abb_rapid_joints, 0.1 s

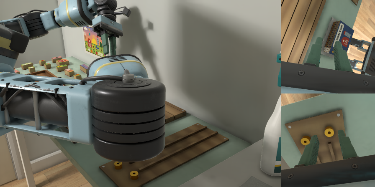R joints 131 68 -108 140 -95 81 -108, 351 -271 835, 0 1 -100, 1 100 1, 38. L joints 118 28 -70 74 120 -93 159, 550 80 992, -31 -55 -77, -87 -16 47, 24. Torso joints 347. Base. Camera 40 -853 1278, 52 76 -39, 81 -58 -5
T_ROB_R: MoveAbsJ [130.7,67.9,-108.4,139.5,-95.1,80.6,-108.2], vmax, fine, tool0;
T_ROB_R: g_MoveTo 38.1;
T_ROB_L: MoveAbsJ [117.9,27.6,-70.4,73.7,119.8,-93.5,159.1], vmax, fine, tool0;
T_ROB_L: g_MoveTo 23.7;
Set_torso [346.7];
Set_base [0.0,0.0,0.0];

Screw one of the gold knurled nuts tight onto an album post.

T_ROB_R: MoveAbsJ [130.6,67.8,-108.4,139.4,-95.2,80.6,-108.3], vmax, fine, tool0;
T_ROB_R: g_MoveTo 35.1;
Set_base [-0.1,0.0,0.0];
